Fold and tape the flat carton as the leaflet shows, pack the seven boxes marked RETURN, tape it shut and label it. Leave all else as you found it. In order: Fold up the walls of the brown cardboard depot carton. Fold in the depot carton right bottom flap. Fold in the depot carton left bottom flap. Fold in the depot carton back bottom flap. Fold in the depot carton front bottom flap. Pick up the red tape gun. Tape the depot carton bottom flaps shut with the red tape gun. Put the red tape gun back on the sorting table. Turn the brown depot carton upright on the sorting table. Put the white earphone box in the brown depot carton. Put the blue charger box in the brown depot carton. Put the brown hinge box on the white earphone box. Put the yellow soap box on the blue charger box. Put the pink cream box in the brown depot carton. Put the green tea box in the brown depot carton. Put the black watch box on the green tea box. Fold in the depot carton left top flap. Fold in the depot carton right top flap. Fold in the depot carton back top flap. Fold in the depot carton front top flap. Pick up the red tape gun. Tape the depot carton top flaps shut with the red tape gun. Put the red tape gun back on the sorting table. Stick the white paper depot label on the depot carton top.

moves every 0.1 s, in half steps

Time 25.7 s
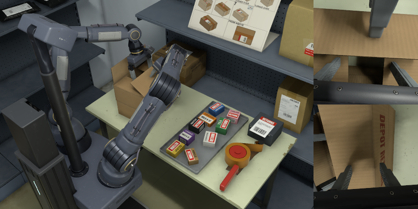C541 R486754584457583534566555449060e497689489 L470756600514598489436500423110e390683580

R496540501513498518500 L494460502501502501460
R497534500509500513500 L488432505503504503460
R499522499 L490446504
L496480501500500500460
R500510497499500499500 L499496501500500500467
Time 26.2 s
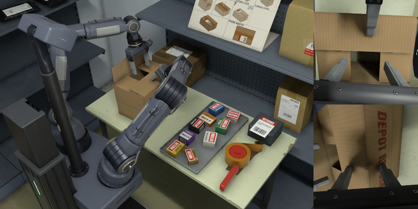C541 R485760585448575540560566454061e501692487 L468746600512599489435500424074e388683579

R500508497
L499498499
hold
hold
hold
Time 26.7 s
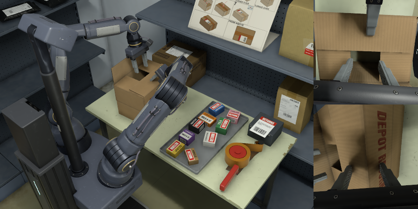C541 R485760585448575541559566455061e502692487 L468746601512599489435500424056e388683579

L490456498507524505500
L479414500515550511500
L466406498520568514500
L458420497523578514500
L445446504524582509500
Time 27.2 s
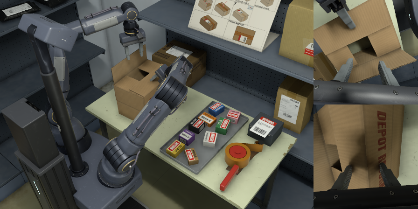C541 R485760585448575541559566455061e502692487 L461727601500600503405501470056e388681576

L434470507521586506500
L439500509513586502500
L453524504503586500500
L473546494494586502500
L493556483491580505500
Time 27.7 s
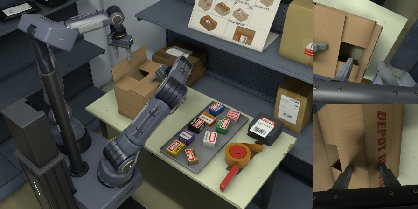C541 R485760585448575541560566454061e502692487 L448732601504600506413500549056e372679573

L513546478494550505500
L524526476
L528512475
L528506475
L531510472
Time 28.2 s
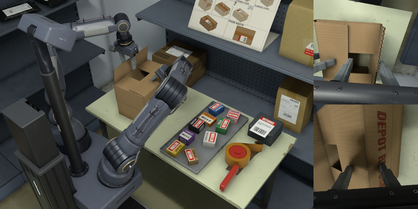C541 R485760584448575541560566454061e502692487 L455738595503600504421499561056e377680575

L534518470499500499500
L534528470
L531534472
L525540477
L521544481
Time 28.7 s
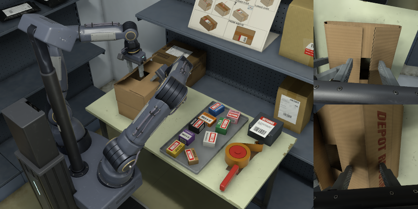C541 R485760584448575541560566454061e502692487 L463746589503600504421499562056e384681576

L515546487
L507544493
L503542497
L500536500
L496524501
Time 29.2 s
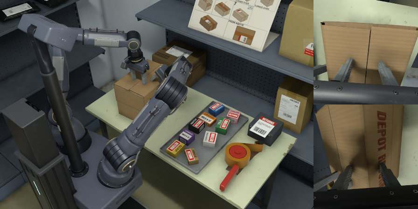C541 R485760584448575541560566454060e502692488 L465755587503600504421500562056e387682577

L496510501
hold
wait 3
R499498499500500500500 L499500499500500500500
hold
hold
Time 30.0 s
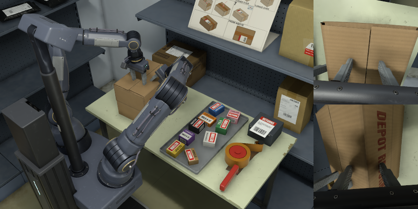C541 R485760585447575541559567455060e502692487 L465755587503600504421500562056e387682577

L497502500
hold
hold
R499506499499500499500 L497510503
R499508499 L497514503
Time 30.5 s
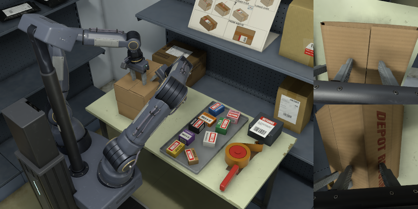C541 R485760585448575541559566454060e502692487 L465755587503600504421500562056e387682577

R499508499499500499500 L496514504500498500500
hold
hold
R526484475495500497510
R551466446490498495500
R565470426488496492500 L497512503
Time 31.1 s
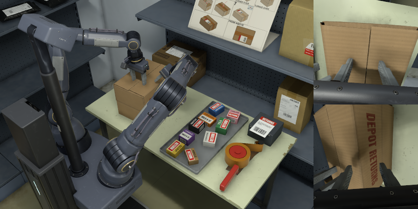C541 R493756577449578537561563452062e500691484 L465755587503600504421500562056e387682577

R567492416482496489500
R568504413479496489500
R569508409478496490500
R569508409478496490500
R569508409478494490500
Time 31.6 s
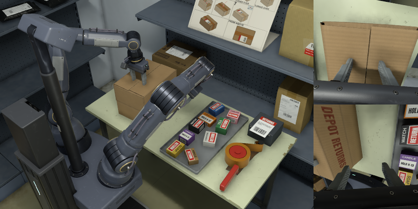C541 R512757553456588519568547444071e498689477 L465755587503600504421500562056e387682577

R568510411478494490500
R568512411478496490500
R566518412481496490500
R565522413481496490500
R565528413481496490500
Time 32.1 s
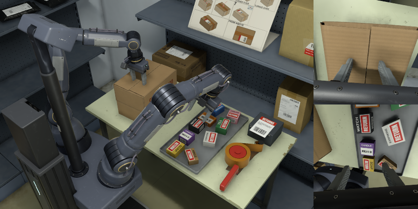C541 R529762531462593502574531440071e499689474 L465755587503600504421500562056e387682577

R562534419482496492500
R563538417482496492500
R564540419484496491500
R562542419484496491500e526520493
R562540419483496493500
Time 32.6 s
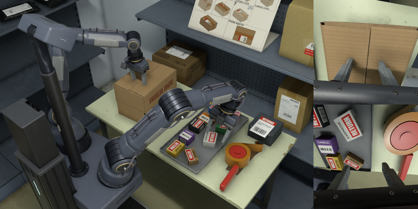C541 R549774506470594485578515439071e504693472 L465755587503600504421500562056e387682577

R562540419485496492500
R562542419484496491500
R562540419484498491500
R558538424485498492500
R535522453490498495500
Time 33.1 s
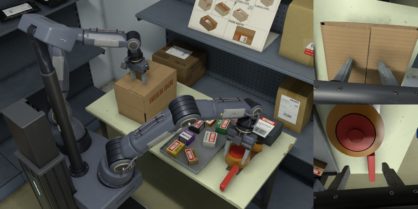C541 R565785484477593471580501440071e512701472 L465755587503600504421500562056e387682577

R511506485
hold
hold
hold
hold
R497496503
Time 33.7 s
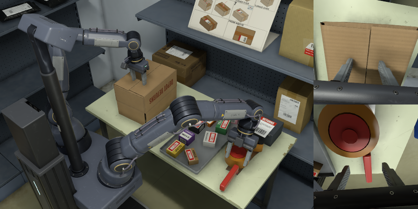C541 R566785484477593470580500440071e513701472 L465755587503600504421500562056e387682577

hold
hold
hold
R481528493500514500500
R465558488500528500500
R468566483499522499500
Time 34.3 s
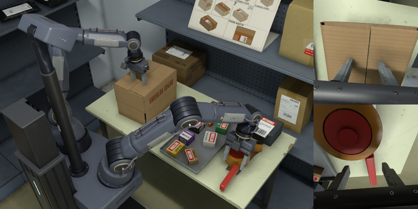C541 R562791483474593473573500432071e513702471 L465755587503600504421500562056e387682577

R477560483499510499500
R484542488
R488528492
hold
R496502498
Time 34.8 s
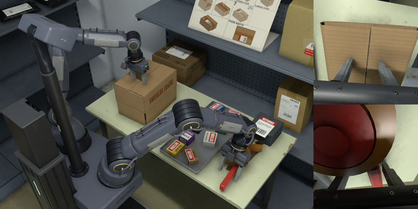C541 R558802480473593473570500429071e514704470 L465755587503600504421500562056e387682577

hold
R499498501500500500460
R499498501500500500460
R499498501500500500460
hold
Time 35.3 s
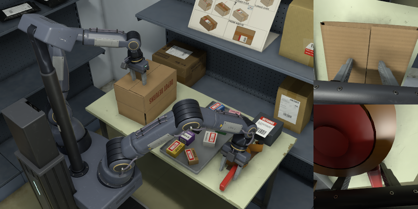C541 R558802480473593473570500429053e514704470 L465755587503600504421500562056e387682577

R497498500500500500460
R497498500500500500460
R497498500501500499468
hold
R497498500500500500500
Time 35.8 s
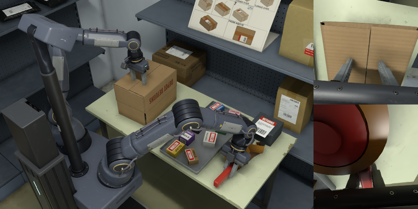C541 R558802480474593474570500429022e514703470 L465755587503600504421500562056e387682577

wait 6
R500498500
hold
R499498499
hold
hold
R499460499
R499422499
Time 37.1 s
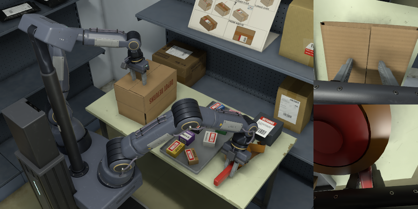C541 R558800479473592473570500429022e513703470 L465755587503600504421500562056e387682577

R497398508501502499500
R492396518503504500500
R481408539507508502500
R469428562512514505500e479482494
R459446584515518505500
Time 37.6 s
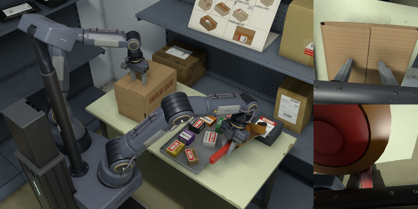C541 R554774490469593480564505424022e505695469 L465755587503600504421500562056e387682577

R453456595517522507500
R448462605518522508500
R451464602519524507500
R450462606519524507500
R451462605518524505500
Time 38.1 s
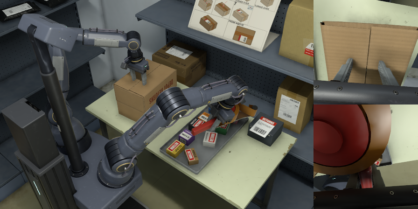C541 R540764518460591502545522414022e502692472 L465755587503600504421500562056e387682577

R451462602518522505500
R451460602519522507500
R453460603519524507500
R454462602518524505500
R454460605518524505500
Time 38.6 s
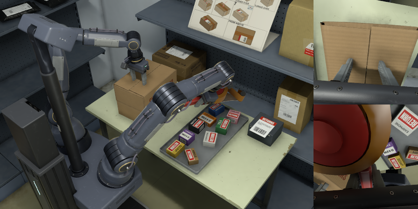C541 R527754547456586526523538411022e499690476 L465755587503600504421500562056e387682577

R454460602518522505500
R454460602518522508500
R456460601518520511500
R460458597516516521500
R464454596517512531500
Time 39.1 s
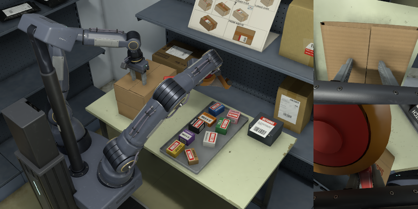C541 R515743574450573546499553415022e500690482 L465755587503600504421500562056e387682577

R466450594517508544500e544542547
R472448586517504552500
R478444584516498563500
R481438584517494570500
R482438583517494573500
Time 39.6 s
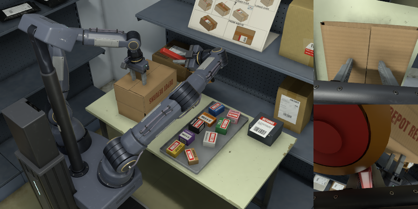C541 R509728599419526552467554422022e513707499 L465755587503600504421500562056e387682577

R484438578515494572500
R482440580514494570500
R480448580512496564500
R470460580504498555500
R458474582493500546500
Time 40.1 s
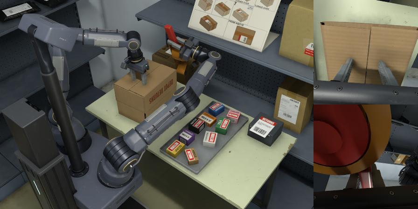C541 R503715621418471549444531423022e516730521 L465755587503600504421500562056e387682577

R447488585484500536500
R441500581480500526500
R457502551486502515500
R482500516
R499498499
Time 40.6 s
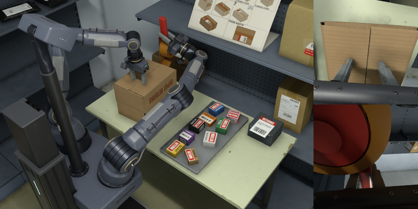C541 R494715635424462553439512421022e511734530 L465755587503600504421500562056e387682577

hold
hold
R497498500496500501500
R497498500490500506500
R497498500490500509500
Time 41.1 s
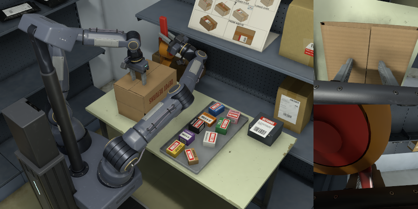C541 R494716635425463555439506421022e511733529 L465755587503600504421500562056e387682577

R499494501490500509500
R499478501
R496462498
R496454496
R496456496497500503500
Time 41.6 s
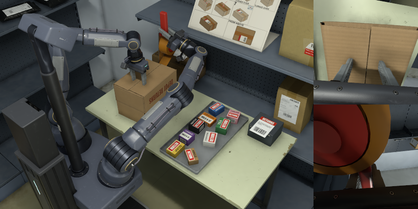C541 R494708635426462555439504421022e511730529 L465755587503600504421500562056e387682577

R492460494499500501500
R488466489501500499500
R484474482503500497500
R481482479504500496500
R480488478504500496500
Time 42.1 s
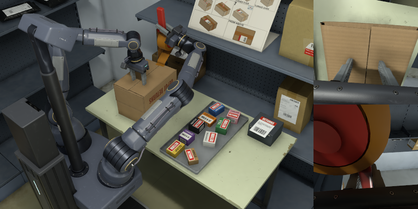C541 R491702631424463554439510421022e511725526 L465755587503600504421500562056e387682577

R479492476506500495500
R476494470504498496500
R474496467503498497500
R471500467500498500500
R472504469497500503500 L498508504501500499514
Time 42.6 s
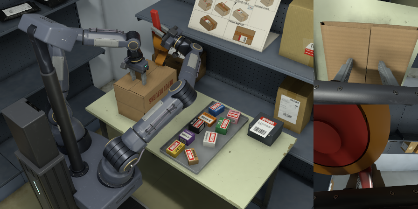C541 R485700623422463551440518422022e513720518 L465755587503600504421500562056e387682577

R484506479 L495494507501510499500
R496508493500500500500 L492474512503524497500
L486462523505546493500
L481466533506566492500
R497508500 L477476544505580490500
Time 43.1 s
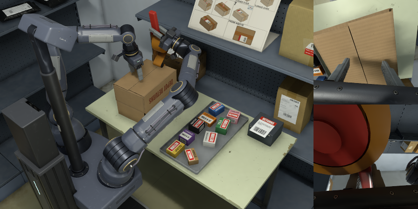C541 R483700622423463551440518422022e514718515 L463749592509600505446500584070e381681578

L480486550503586492500
L487498552503590492500
L493508549502590490500
L499518544499588490500
L505524536498584491500
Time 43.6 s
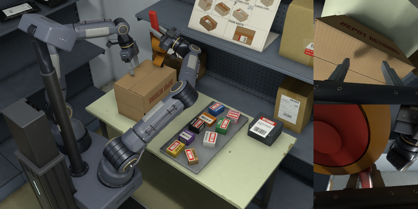C541 R483700622423463551440518422022e514718515 L460750606518598494526501597070e375684584

L508526525499568496500
L508524515500550497500
L502520506500526497500
L500516500
L499512499
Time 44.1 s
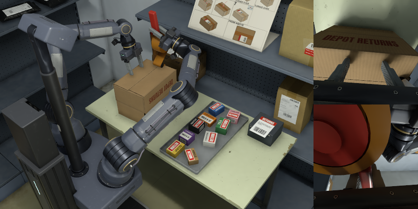C541 R483700622423463551440518422022e514718515 L461755610518597486561500579070e378688590

hold
hold
R487506482
R471506464
R465506454 L499512499
R462506451
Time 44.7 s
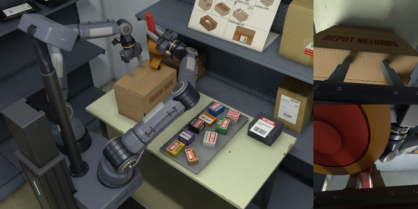C541 R478700615423463551440518422022e515714508 L461755610518597486561500579070e378688590

R459506448
R461506447
R459506445
R458506446
R459506448497498500500
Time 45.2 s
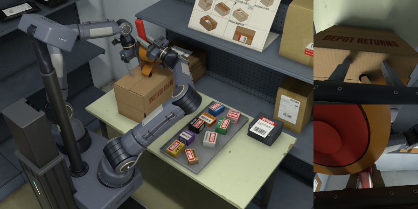C541 R468700601423463551440518422022e515707494 L461755610518597486561500579070e378688590

R458506446
R461506447
R461506447500500500500
R458506446
R457506445499500501500
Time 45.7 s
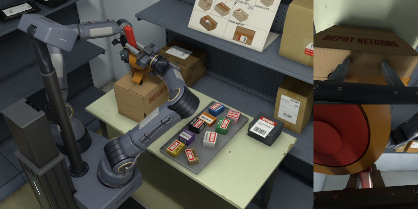C541 R456700587423463552440517422022e511700482 L461755610518597486561500579070e378688590

R459506448
R459504445501500499500
R453502438509500492500
R443500427519498486500
R424508402537498472500
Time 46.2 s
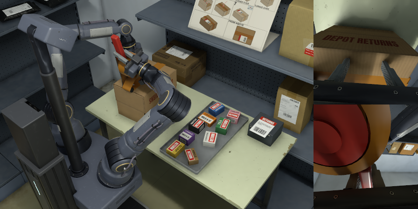C541 R444701571421464549441525423022e502692470 L462755610518597486561500579070e379688590

R405520378552500459500
R403550378558498454500e421460453
R417576394559498455500
R446582427550498463500
R470576460536496471500
